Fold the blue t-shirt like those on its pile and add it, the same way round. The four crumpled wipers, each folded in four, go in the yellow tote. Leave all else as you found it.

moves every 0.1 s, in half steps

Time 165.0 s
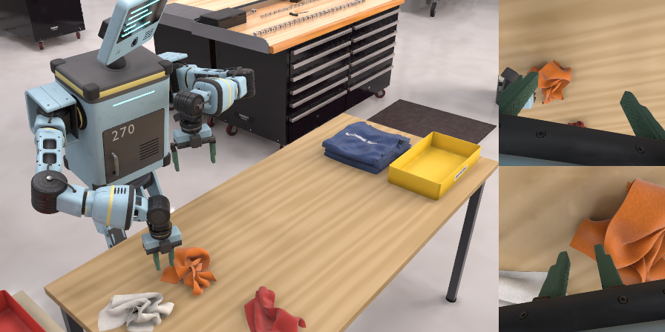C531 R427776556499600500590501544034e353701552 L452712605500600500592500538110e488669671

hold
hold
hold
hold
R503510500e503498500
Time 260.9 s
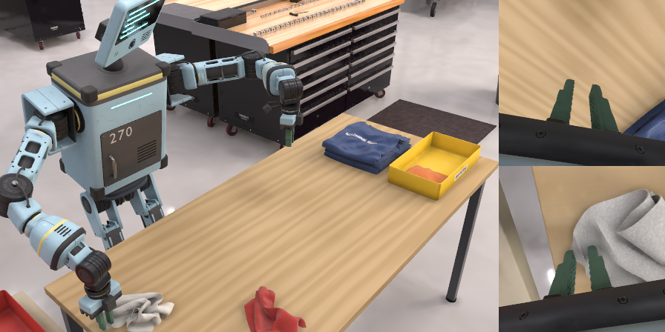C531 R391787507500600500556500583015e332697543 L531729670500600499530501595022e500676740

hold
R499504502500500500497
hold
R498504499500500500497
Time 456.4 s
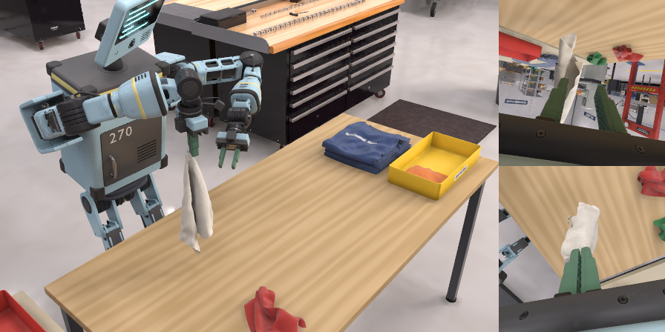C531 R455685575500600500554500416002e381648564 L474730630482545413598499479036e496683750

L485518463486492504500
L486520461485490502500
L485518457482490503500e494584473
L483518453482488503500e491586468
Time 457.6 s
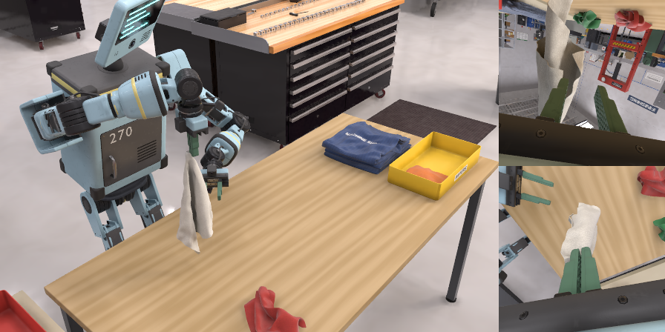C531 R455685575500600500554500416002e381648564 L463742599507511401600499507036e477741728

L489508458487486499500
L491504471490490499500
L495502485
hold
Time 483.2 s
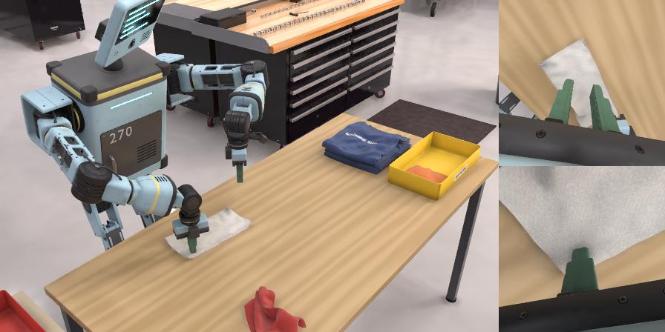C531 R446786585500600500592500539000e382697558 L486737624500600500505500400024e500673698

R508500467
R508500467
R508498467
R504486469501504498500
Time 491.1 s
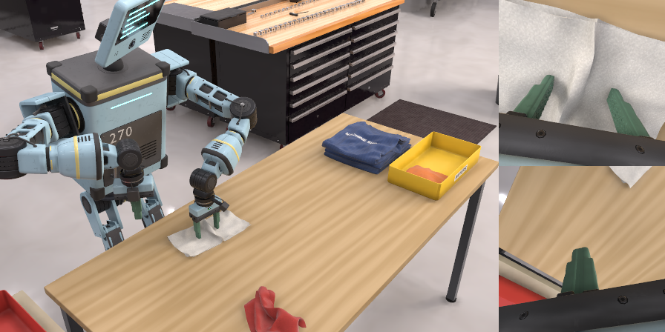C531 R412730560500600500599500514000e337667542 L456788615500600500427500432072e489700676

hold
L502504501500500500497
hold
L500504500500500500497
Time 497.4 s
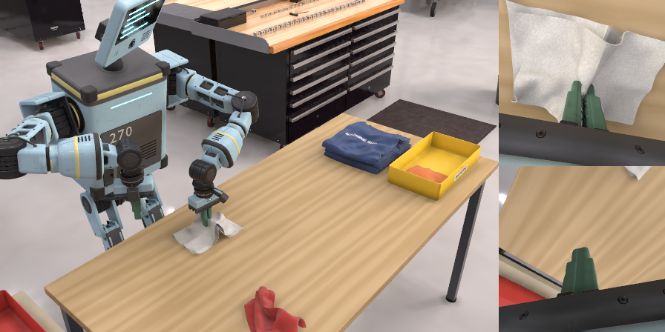C531 R412730560500600500599500514000e337667542 L456778615500600500427500432004e491694677

L502456501
L500456500
L498456499
L500456500
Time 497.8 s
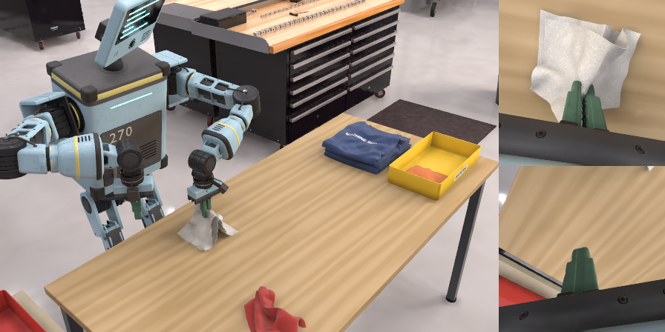C531 R412730560500600500599500514000e337667542 L456768615500600500427500432004e492689678

L503456500
L500456500
L500456500
L500454500
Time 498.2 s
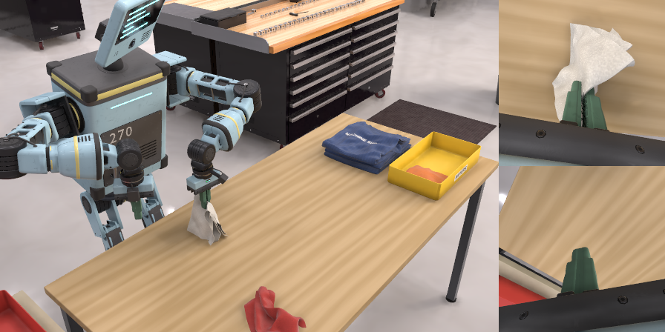C531 R412730560500600500599500514000e337667542 L457759615500600500427500432004e493684679

L500448500e503464503
L500442500
L500438500
L500438500
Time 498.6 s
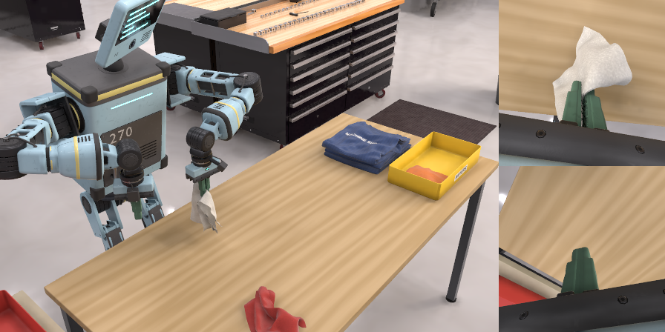C531 R412730560500600500599500514000e337667542 L456746615500600500427500432004e494677680

L500438500
L500440500501498498500
L500438500
L500440500500500500500
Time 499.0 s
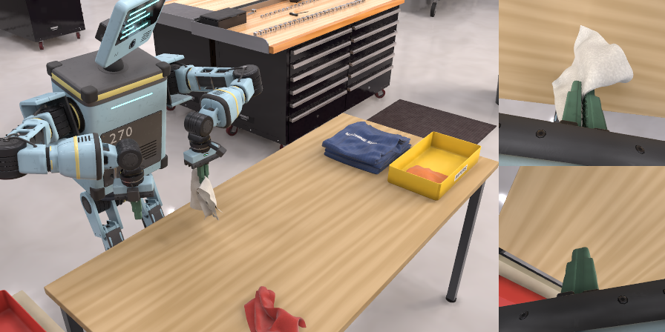C531 R412730560500600500599500514000e337667542 L456733615500600500427500431004e493670681

L500450500
L500466500
L500484500
L500494500
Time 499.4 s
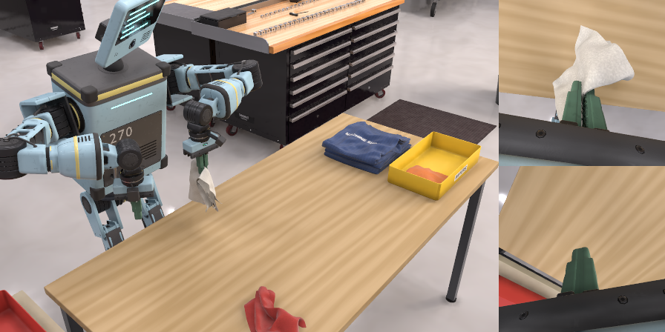C531 R412730560500600500599500514000e337667542 L456725615500600500427500432004e493666682

hold
hold
hold
hold
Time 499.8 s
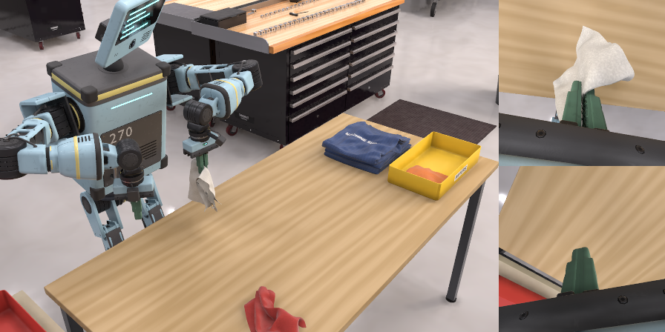C531 R412730560500600500599500514000e337667542 L456725615500600500427500432004e493666682

hold
hold
hold
hold
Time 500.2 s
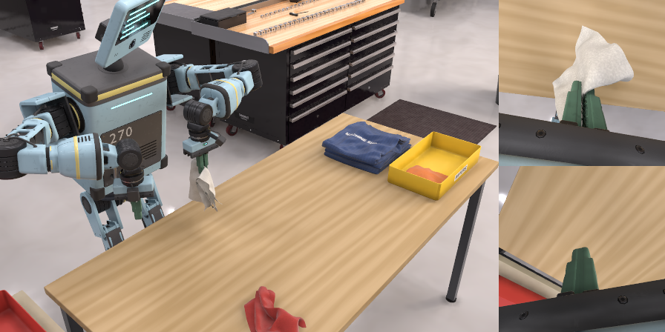C531 R412730560500600500599500514000e337667542 L456725615500600500427500432004e493666682

hold
hold
hold
hold
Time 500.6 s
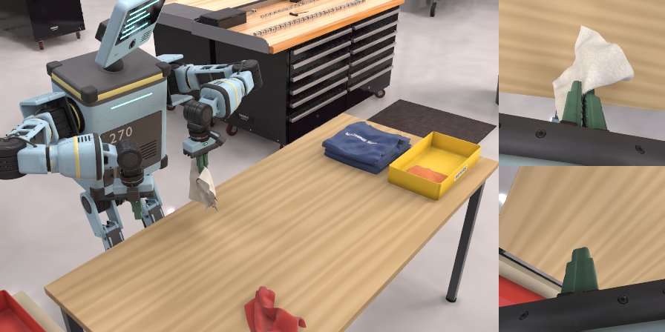C531 R412730560500600500599500514000e337667542 L456725615500600500427500432004e493666682

hold
hold
hold
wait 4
B500501500
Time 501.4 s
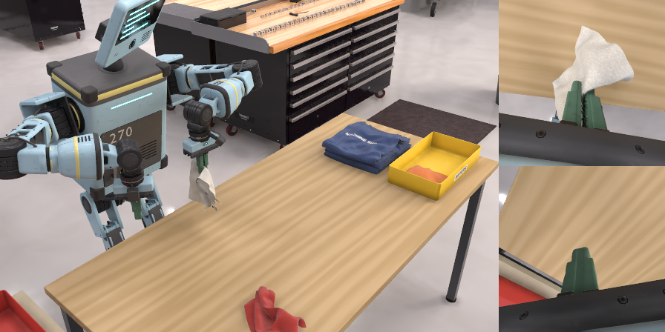C531 R412730560500600500599500514000e337667542 L456725615500600500427500432004e493666682

B500503499
B500505498
B499507498
B499509497
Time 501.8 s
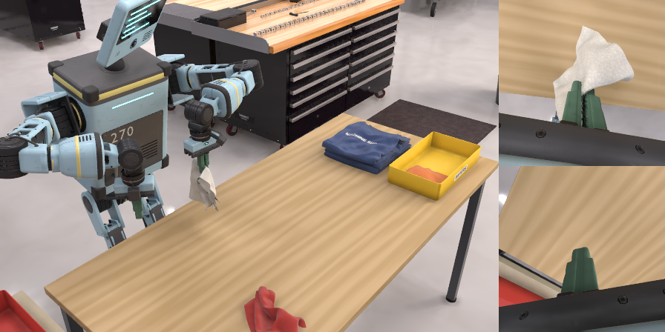C531 R412730561500600500599500514000e337667544 L457725616500600500427500432004e494666683

B499511496
B499512496
B499514496
B499516495
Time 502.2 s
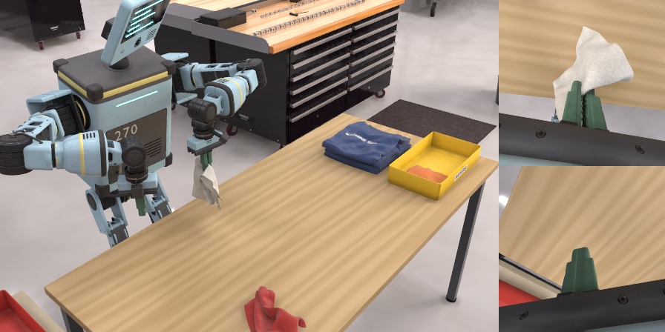C531 R414730565500600500599500513000e339667548 L460725619500600500426500433004e498666685

B499518494
B499520493
B499521493
B499523493
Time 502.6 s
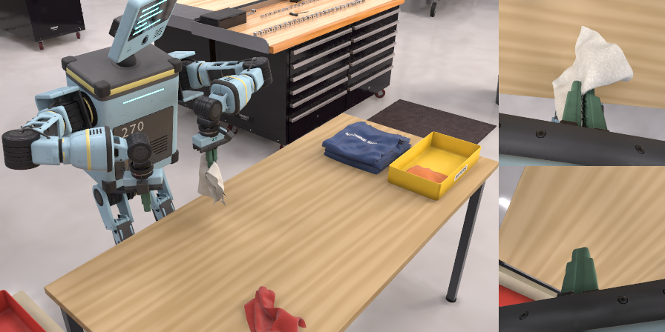C531 R417730571500600500599500511000e342667556 L464725624500600500425500434004e503666689

B498524492
B498526491
B498528491
B499529491
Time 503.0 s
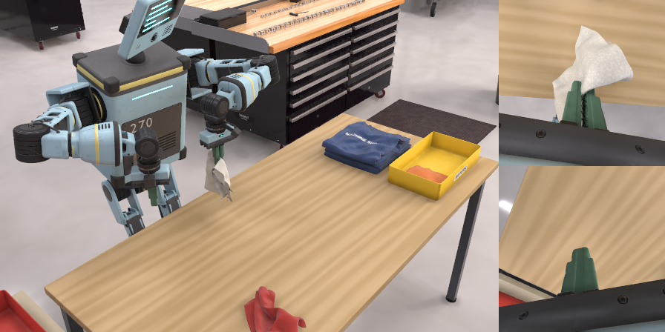C531 R422730578500600500600500508000e346667565 L470725631500600500423500436004e511666695

B498530490
B498531489
B498533489
B498534489
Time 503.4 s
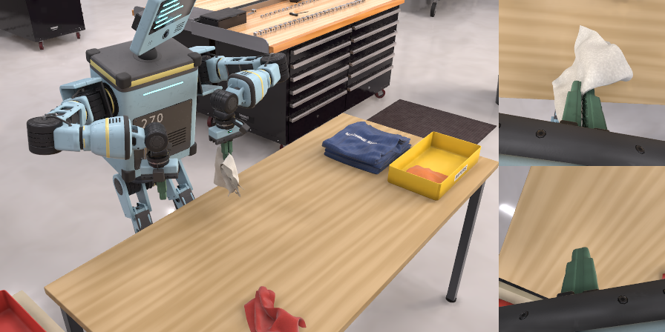C531 R427730587500600500600500505000e351667576 L477725638500600500421500439004e520666701

B498535489
B498536488
B498537488
B498537488
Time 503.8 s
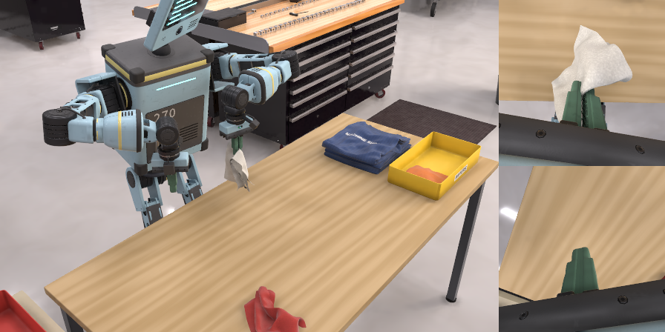C531 R434730597500600500600500502000e358667589 L486725646500600500419500441004e530666708

B498538488
B498539487
B497540487
B497541487
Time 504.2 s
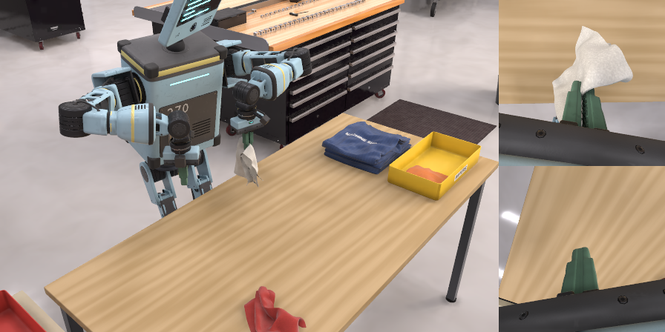C531 R442730608500600500600500498000e365667603 L495725655500600500417500445004e542666715

B498541487
B498541486
B498541486
B498541486
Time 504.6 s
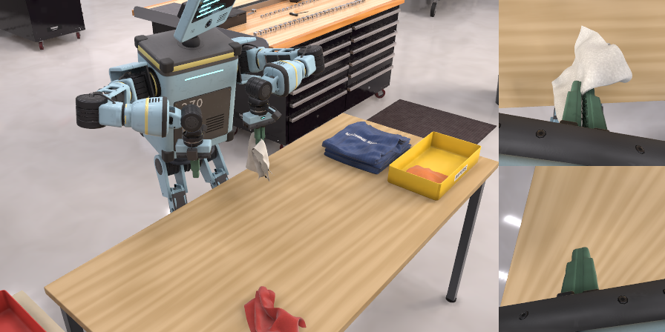C531 R451730619500600500600500494000e374667617 L506725664500600500415500448004e555666721

B497541487
B497541487
B498541486
B498541486
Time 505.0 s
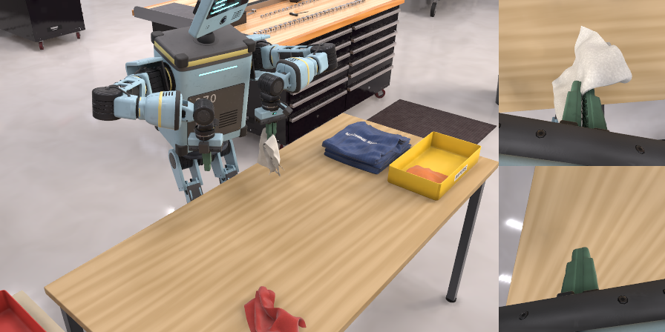C531 R459730630500600500599500490000e383667631 L516725672500600500413500451004e568666728

B498541487
B497541487
B497540487
B498539487
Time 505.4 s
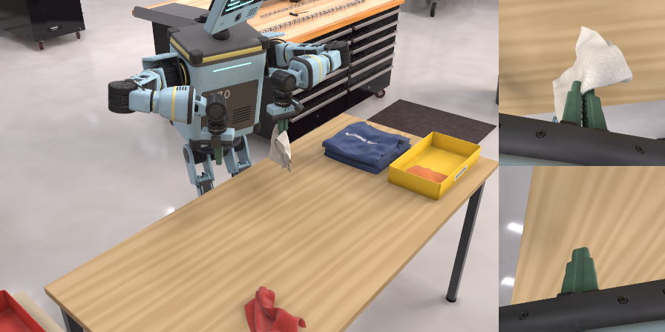C531 R469730640500600500599500486000e392667644 L528725680500600500411500455004e581666733

B498539487
B498538487
B498537488
B498536489
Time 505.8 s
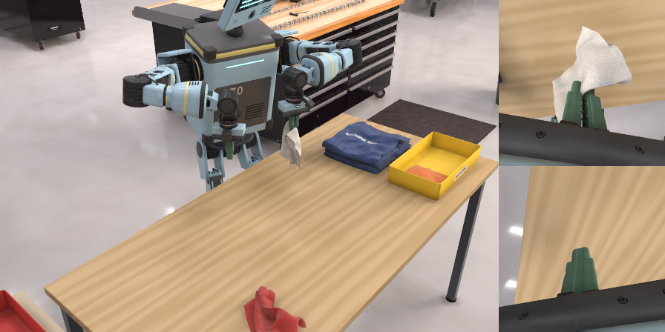C531 R478730649500600500598500482000e401667656 L538725687500600500409500458004e594666738

B498535489
B498534489
B498533489
B498532489
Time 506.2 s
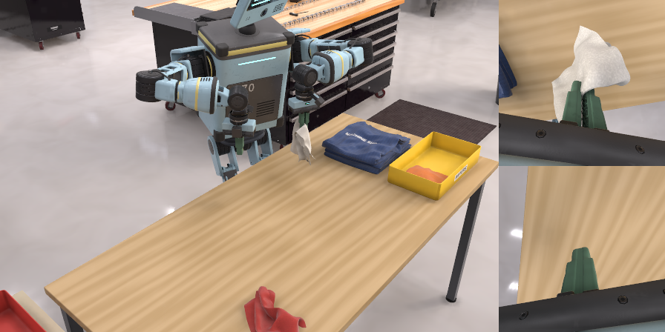C531 R487730656500600500598500479000e410667666 L548725693500600500408500461004e606666742

B498531490
B498529490
B498527491
B498526491
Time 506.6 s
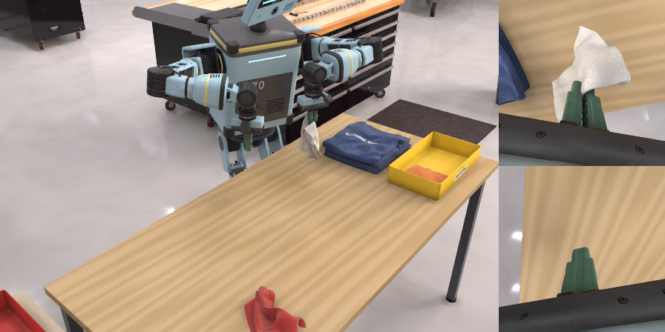C531 R494730663500600500597500476000e418667675 L557725697500600500407500464004e615666745

B499525492
B499523493
B499521493
B498520493
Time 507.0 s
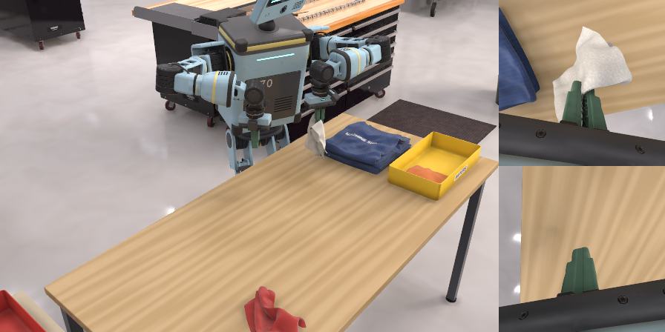C531 R500730668500600500596500474000e424667682 L564725701500600500406500466004e623666747

B498518494
B499516495
B499514495
B499513496
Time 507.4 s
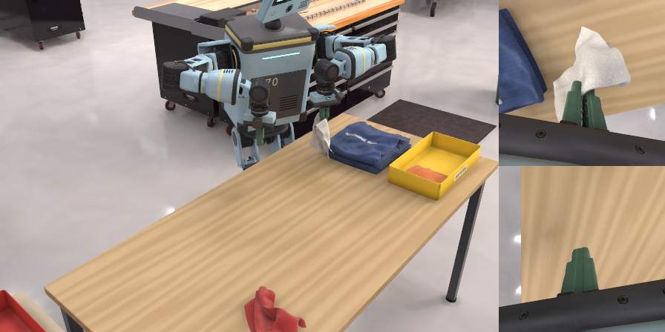C531 R504730672500600500596500472000e429667687 L568725704500600500405500468004e629666749

B500511497
B500509497
B499507497
B499505498
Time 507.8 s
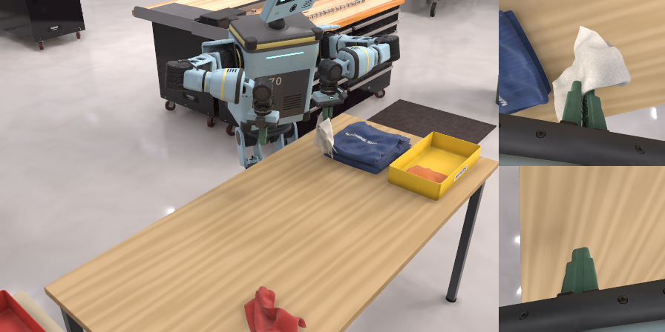C531 R507730674500600500596500471000e432667689 L571725705500600500405500469004e632666750

hold
B500501500
hold
hold
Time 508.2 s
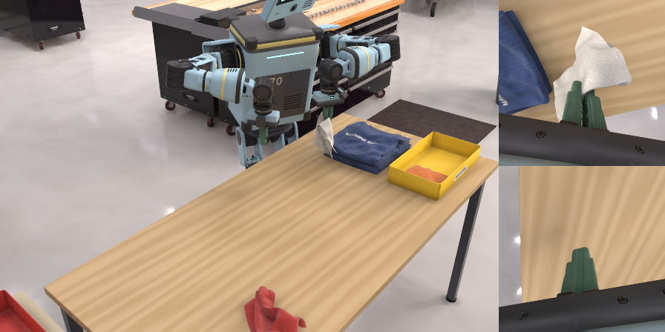C531 R507730674500600500596500471000e432667690 L571725705500600500405500469004e633666750

hold
hold
hold
hold
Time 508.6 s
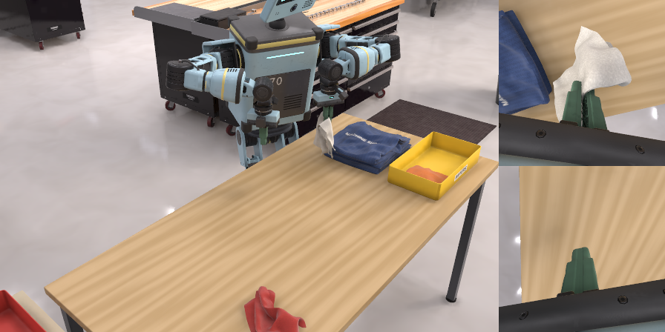C531 R507730674500600500596500471000e432667690 L571725705500600500405500469004e633666750

hold
hold
hold
hold
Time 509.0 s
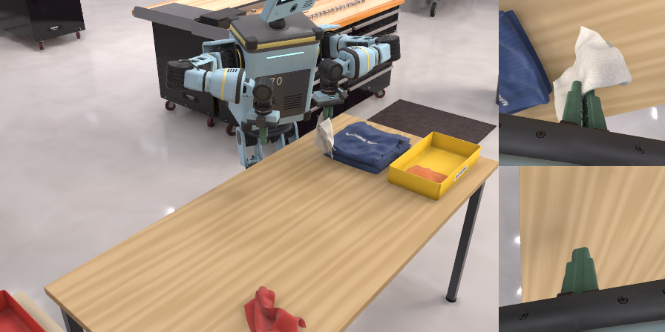C531 R507730674500600500596500471000e432667690 L571725705500600500405500469004e633666750

hold
hold
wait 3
L518500497500498500500
L539500495499494502500
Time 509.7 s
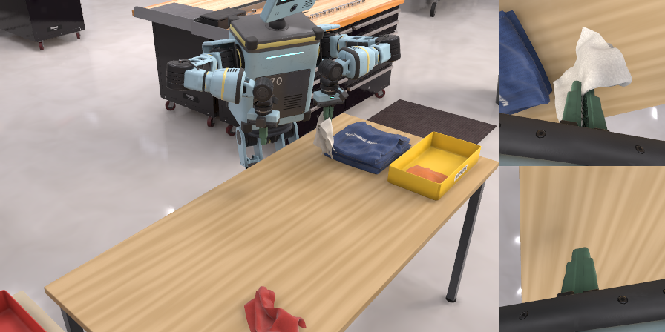C531 R507730674500600500596500471000e432667690 L573725705500600500405500469004e634666750

L565500493497490503500
L580500491497488503500
L589502490497488503500
L587502492497488503500
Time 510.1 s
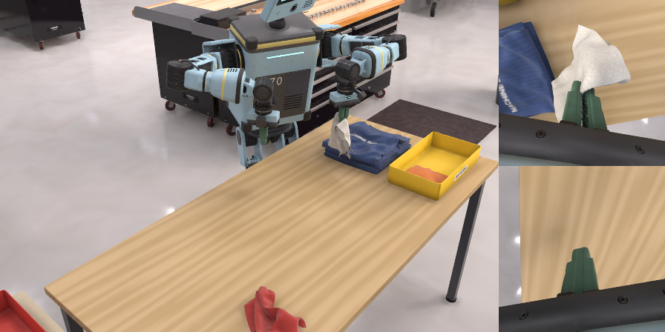C531 R507730674500600500596500471000e432667690 L589725703498600498408497461004e643668759

L587502492497488503500
L589502493497488503500
L589502493497488503500
L589502496497486503500
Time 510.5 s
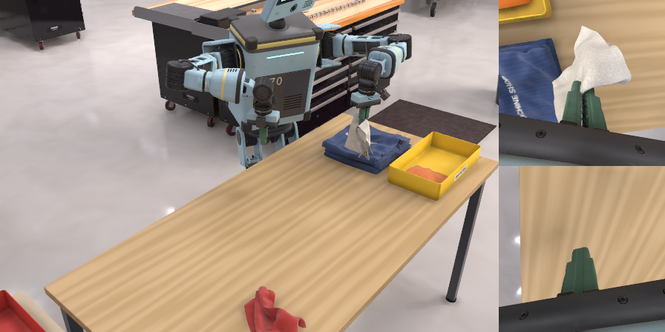C531 R507730674500600500596500471000e432667690 L608726701495600496412494453004e650671768

L588502497497486503500e522502538
L588504497497488503500
L581502496496488505500
L574506498495488506500
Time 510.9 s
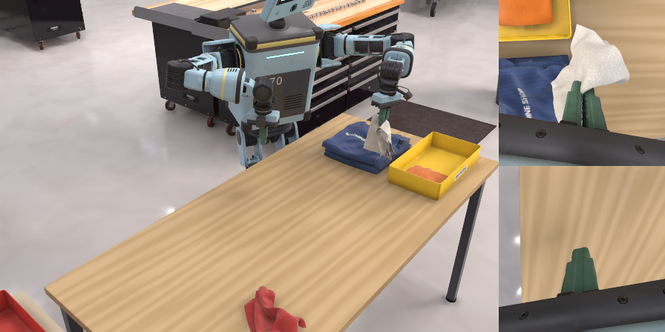C531 R507730674500600500596500471000e432667690 L626726700493599493417490445004e655672776

L569506500495490506500
L569506500495490506500
L568506499495490506500
L568510501493490508500
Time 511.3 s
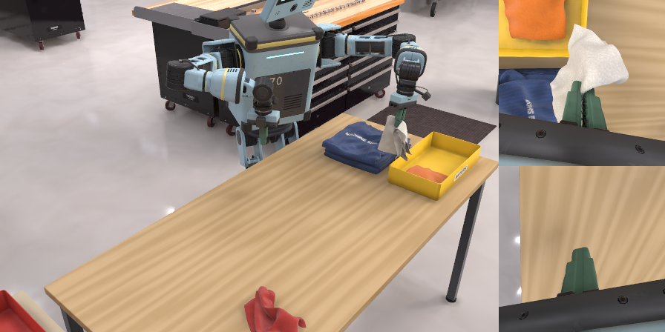C531 R507730674500600500596500471000e432667690 L641728700488599488422484439004e658675782

L568512501493488508500
L568512501493488508500
L570512503495490506500
L568514504495490506500
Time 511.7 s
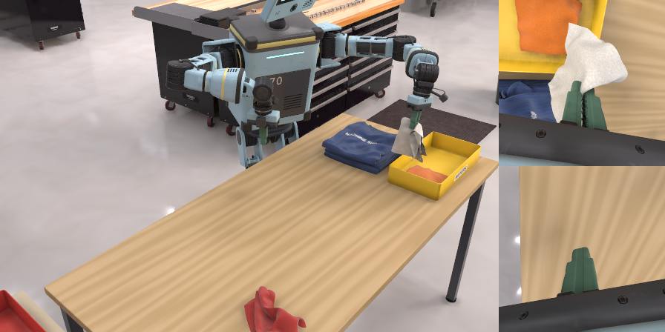C531 R507730674500600500596500471000e432667690 L656730700484597483429477434004e660678786

L567514503493490508500
L565514504495490509500
L553510504496490507500
L537508503497492503500
